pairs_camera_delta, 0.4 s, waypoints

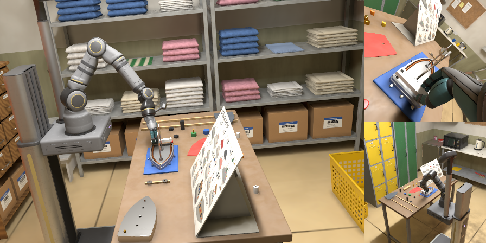R -121 87 1669, 16 92 36, 6 36 -93, 13, tips 12 27 104, 17 52 105, 3 52 105. Base. Camera 728, -9 -93 -36

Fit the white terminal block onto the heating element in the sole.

position x=+1 y=+9 z=+4 grip=-12 thumb thumb_x=+1 thumb_y=+17 thumb_z=-6 index index_x=+0 index_y=-12 index_z=-4 middle middle_x=+0 middle_y=-6 middle_z=-2 | base forward=+0 left=+0 turn_left=+0.0
